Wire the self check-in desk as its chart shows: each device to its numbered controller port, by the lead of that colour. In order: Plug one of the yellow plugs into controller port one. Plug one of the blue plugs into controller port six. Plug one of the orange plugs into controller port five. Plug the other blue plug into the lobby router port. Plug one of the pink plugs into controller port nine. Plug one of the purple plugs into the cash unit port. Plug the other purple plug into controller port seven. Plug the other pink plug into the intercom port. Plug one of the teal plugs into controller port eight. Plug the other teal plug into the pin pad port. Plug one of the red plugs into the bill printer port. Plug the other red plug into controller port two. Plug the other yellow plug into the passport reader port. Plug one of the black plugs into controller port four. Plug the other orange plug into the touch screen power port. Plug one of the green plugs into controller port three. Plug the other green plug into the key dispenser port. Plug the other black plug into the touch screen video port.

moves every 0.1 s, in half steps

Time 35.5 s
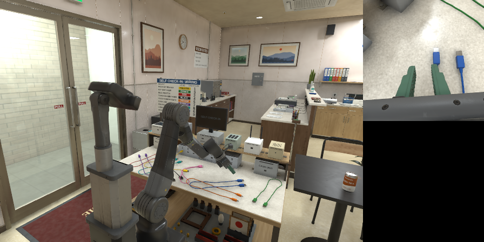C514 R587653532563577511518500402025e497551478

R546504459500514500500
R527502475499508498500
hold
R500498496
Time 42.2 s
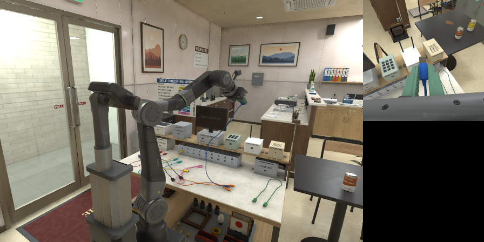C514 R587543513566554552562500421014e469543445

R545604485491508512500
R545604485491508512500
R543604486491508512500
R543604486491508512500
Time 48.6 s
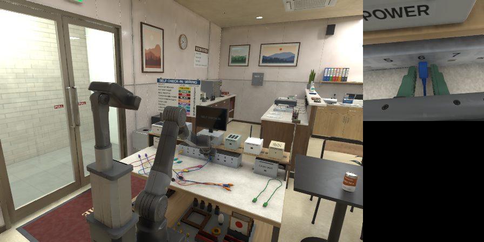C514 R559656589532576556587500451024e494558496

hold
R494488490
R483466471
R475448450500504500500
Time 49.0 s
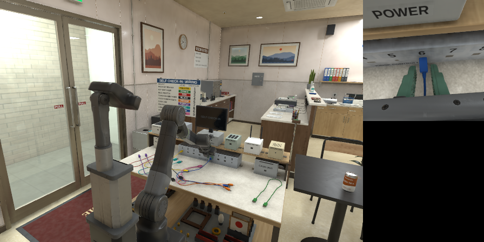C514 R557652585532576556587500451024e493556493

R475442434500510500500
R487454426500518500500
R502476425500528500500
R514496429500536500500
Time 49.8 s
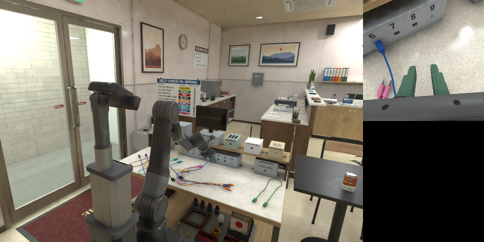C514 R559646556553577536556500417024e485548475

R518508436500538500500
R518508436500538500500
R520510435500540500500
R518510436500540500500
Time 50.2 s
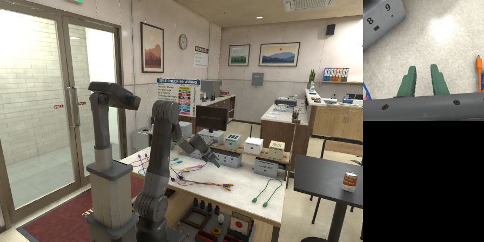C514 R564648542561577520530500405024e485547473

R516510437500538500500
R515510435500538500500
R517510434499538498500
R518508436499538498500
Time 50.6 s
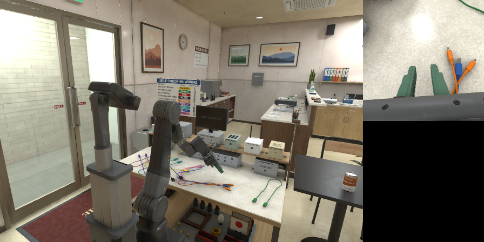C514 R567650528564576502502500400024e486547473

R515510435498538501500
R514510436498538501500
R513508439500536500500
R510506450500530500500
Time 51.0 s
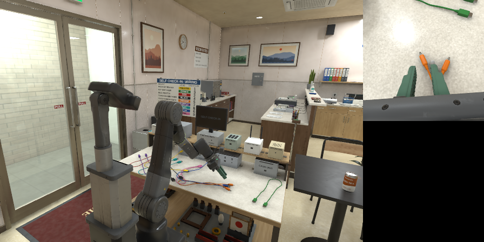C514 R571653515562577484475500403024e489548473

R507504461500524500500
R505504476499514498500
R501502490499506498500
hold
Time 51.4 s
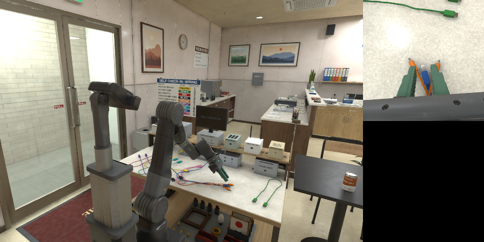C514 R572653511561576478466500406024e490548474

hold
E508500
E531500
E564500
E596500
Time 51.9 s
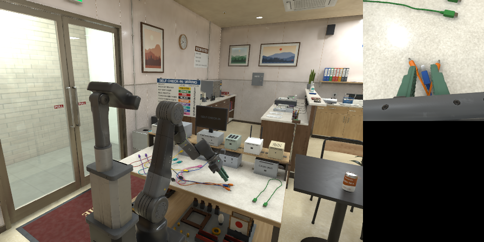C514 R572653511561576478466500406024e490548474

E616500
E619500
E603500
E572500
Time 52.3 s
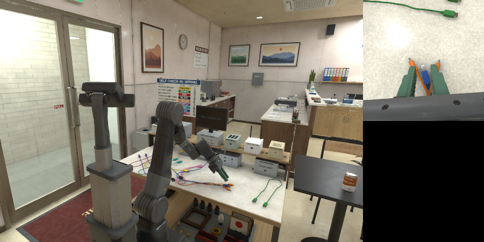C514 R572653511561576478467500406024e490548474

hold
hold
hold
hold
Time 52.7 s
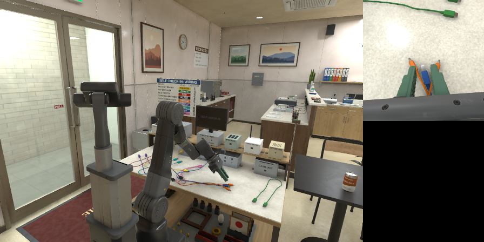C514 R572653511561576478467500406024e490548474

hold
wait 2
E490500
E465500
E432500
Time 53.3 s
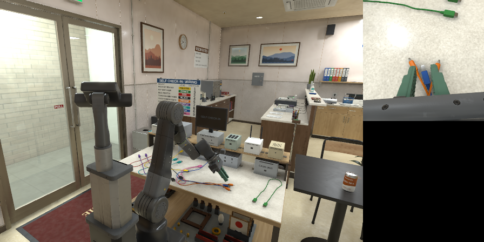C514 R572653511561576478467500406024e490548474

E401500
E383500
E382500
E399500
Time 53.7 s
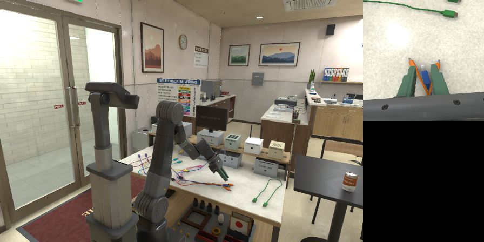C514 R572653511561576478467500406024e490548474

E432500
hold
hold
hold
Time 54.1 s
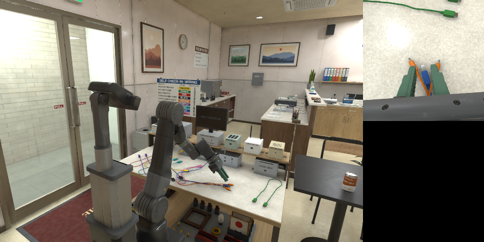C514 R572653511561576478467500406024e490548474

hold
hold
hold
R504502502501490502505
R508506505501480506500
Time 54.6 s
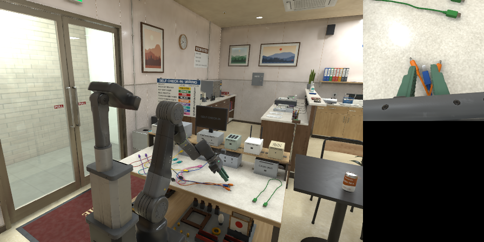C514 R572654511561577482471500404024e490548474

R512508505501470506500
R514508508501466506500
R514508508502464508500
R514510508502462508500
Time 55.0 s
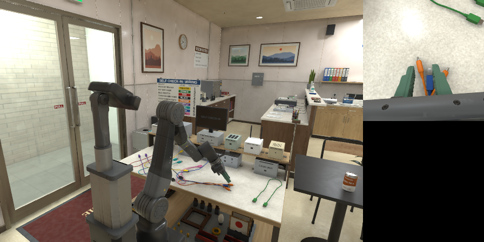C514 R575656513559581498496500400029e491547470

R516510507500462507500
R514510508500462507500
R511512507500464507500
R509514504500470507500
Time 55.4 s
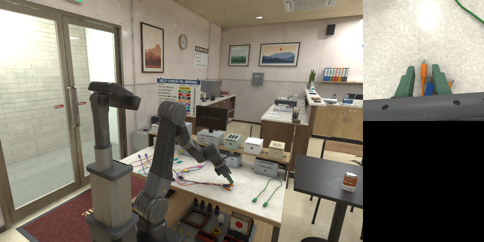C514 R578659515553584513524500403029e493547469

R506524503500480504500
R502532503499490503500
R498524501498496501500
hold
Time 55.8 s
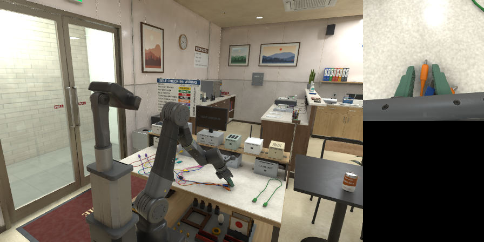C514 R579664515550585516531500405029e496549471

hold
R499500498502500499471
hold
hold
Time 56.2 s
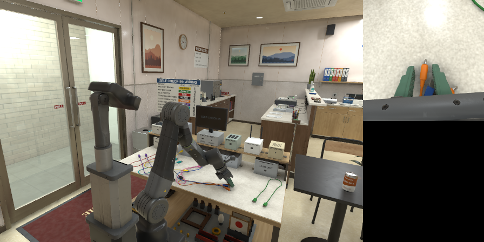C514 R579664515551585517531501405029e497549471

hold
hold
hold
hold
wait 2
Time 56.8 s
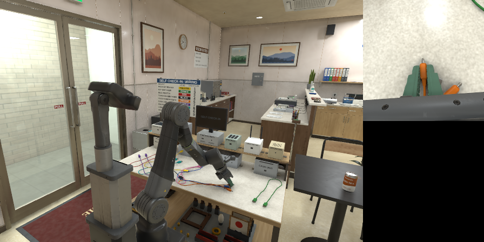C514 R579664515551585517531501405011e497549471

hold
hold
hold
R500464500
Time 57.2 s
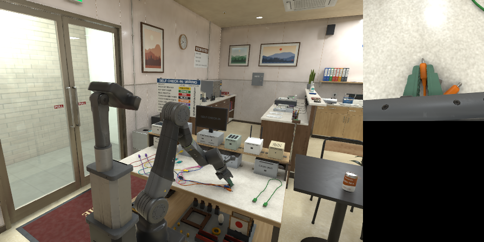C514 R579664515551585517531500405011e497549471

R502428499499500498500
R502406496501500497500
R508398493501498495500
R513392487502498492500
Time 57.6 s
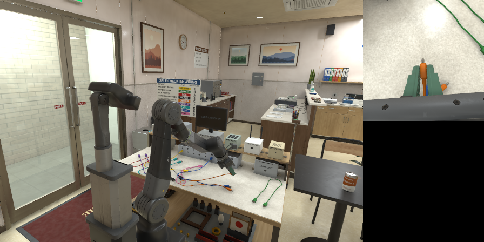C514 R581643514553583518532500405011e487545462

R517390485505498488500
R520390483505498485500
R522390482503496485500
R523390484504496486500
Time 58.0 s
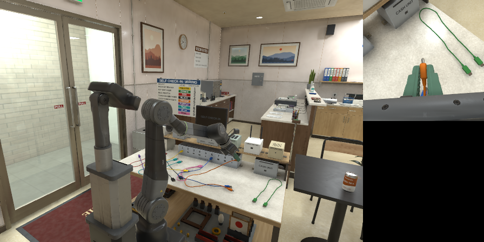C514 R585619511561576522534500406011e478543453

R523390484505498485500
R522390482505498485500
R520390483505496485500
R520390483505496485500
